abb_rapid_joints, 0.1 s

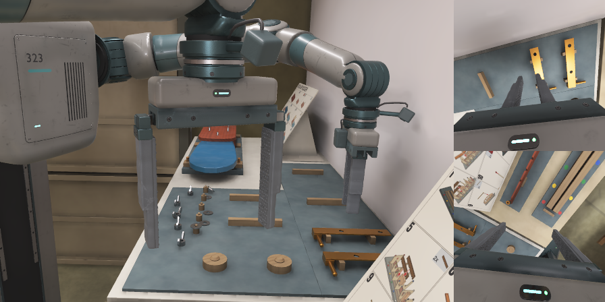R joints 100 44 -90 105 -82 94 -73, 591 -240 176, 0 0 -100, -72 -70 0, 128. L joints 100 25 -113 74 104 -75 61, 722 181 68, -1 0 -100, 27 -96 0, 35. Torso joints 642. Base. Camera 751 -597 360, -36 90 -24, 93 38 2
T_ROB_R: MoveAbsJ [99.9,44.4,-90.5,105.0,-81.8,94.3,-73.3], vmax, fine, tool0;
T_ROB_R: g_MoveTo 127.8;
T_ROB_L: MoveAbsJ [100.1,24.9,-112.8,74.2,104.3,-75.3,60.9], vmax, fine, tool0;
T_ROB_L: g_MoveTo 35.0;
Set_torso [641.9];
Set_base [0.0,0.0,0.0];

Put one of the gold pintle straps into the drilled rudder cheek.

T_ROB_R: MoveAbsJ [99.9,44.4,-90.5,105.1,-81.7,94.3,-73.3], vmax, fine, tool0;
T_ROB_L: MoveAbsJ [98.7,21.1,-112.6,70.3,104.3,-74.8,65.6], vmax, fine, tool0;
